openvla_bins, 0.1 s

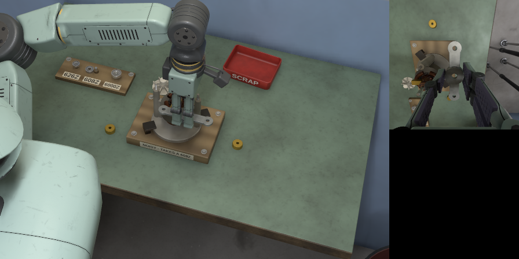R -18 -38 1321, -3 62 78, -29 74 -60, 33. Base. Camera 1166, 3 -63 -78

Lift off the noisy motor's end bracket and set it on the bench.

130 145 134 128 128 128 54 128 128 128
